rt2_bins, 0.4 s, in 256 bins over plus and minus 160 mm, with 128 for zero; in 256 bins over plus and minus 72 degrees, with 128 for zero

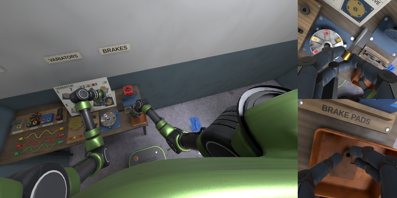R 465 2 36, 16 0 -99, 37 -93 6, 15, tips 0 -17 145, 12 11 144, -12 18 147. L 553 206 241, 14 0 -99, 47 -88 7, 0, tips 0 9 145, 12 -12 148, -12 -1 144. Base. Camera 98 -17 952, 48 -13 -87, -26 -97 0

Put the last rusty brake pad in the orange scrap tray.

0 154 134 191 128 102 128 205 128 126 129 128 132 130 128 129 129 128 128 128 128 128 128 255 128 128 128 128 128 128 128 128 128 128 128 128
